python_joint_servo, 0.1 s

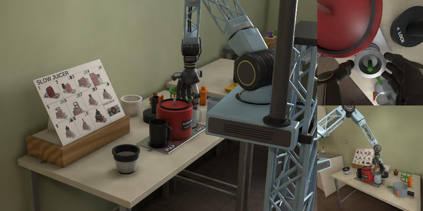R joints 30 45 -18 110 24 29 -24, 505 -430 138, -1 -1 -100, 77 -64 -1, 88, tips 0 -57 176, 30 46 178, 0 55 178, -30 46 178. Torso joints 571. Base. Camera -353 1665 957, 41 -84 -35, -90 -44 0
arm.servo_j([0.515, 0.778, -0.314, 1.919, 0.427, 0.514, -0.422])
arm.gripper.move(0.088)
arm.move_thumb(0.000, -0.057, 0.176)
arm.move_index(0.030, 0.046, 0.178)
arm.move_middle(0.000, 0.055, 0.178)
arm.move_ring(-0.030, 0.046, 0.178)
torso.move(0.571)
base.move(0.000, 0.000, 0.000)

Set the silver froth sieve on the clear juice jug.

arm.servo_j([0.520, 0.785, -0.308, 1.918, 0.431, 0.506, -0.425])
arm.gripper.move(0.074)
arm.move_thumb(0.000, -0.048, 0.176)
arm.move_index(0.030, 0.043, 0.178)
arm.move_middle(0.000, 0.046, 0.178)
arm.move_ring(-0.030, 0.043, 0.178)
